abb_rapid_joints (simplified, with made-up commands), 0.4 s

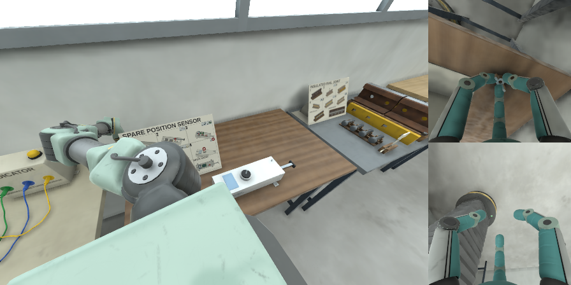R joints 106 90 -121 135 -129 95 -28, 281 -403 159, 0 0 -100, -70 -72 0, 57, tips 0 -36 147, 32 18 147, -31 18 147. L joints 104 133 -129 59 -99 73 42, -114 733 16, 7 -4 -100, -72 69 -8, 12, tips 0 15 146, 11 -7 145, -11 -7 145. Torso joints 482. Base. Head 63 46. Camera 57 73 669, 32 62 -72, 89 -45 0
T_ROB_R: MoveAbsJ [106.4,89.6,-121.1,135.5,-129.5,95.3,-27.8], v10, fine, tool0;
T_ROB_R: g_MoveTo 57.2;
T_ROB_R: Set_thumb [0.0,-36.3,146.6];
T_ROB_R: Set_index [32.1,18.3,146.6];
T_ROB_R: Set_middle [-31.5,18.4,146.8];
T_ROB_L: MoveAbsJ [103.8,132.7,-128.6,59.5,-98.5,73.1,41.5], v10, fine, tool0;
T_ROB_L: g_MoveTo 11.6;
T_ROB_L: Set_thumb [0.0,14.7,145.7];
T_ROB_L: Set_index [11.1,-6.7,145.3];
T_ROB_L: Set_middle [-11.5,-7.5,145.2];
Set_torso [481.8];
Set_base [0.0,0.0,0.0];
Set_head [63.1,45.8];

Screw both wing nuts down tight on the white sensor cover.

T_ROB_R: MoveAbsJ [105.3,77.6,-119.3,137.9,-126.7,93.2,-20.2], v150, fine, tool0;
T_ROB_R: g_MoveTo 53.4;
T_ROB_R: Set_thumb [0.0,-34.8,146.3];
T_ROB_R: Set_index [30.3,18.0,146.7];
T_ROB_R: Set_middle [-30.5,17.6,147.0];
T_ROB_L: MoveAbsJ [90.7,134.7,-117.1,66.9,-96.6,78.6,40.2], v150, fine, tool0;
T_ROB_L: g_MoveTo 0.0;
T_ROB_L: Set_thumb [0.0,7.7,142.5];
T_ROB_L: Set_index [5.2,-1.4,142.0];
T_ROB_L: Set_middle [-5.5,-1.7,141.7];
Set_torso [480.3];
Set_head [63.0,45.8];
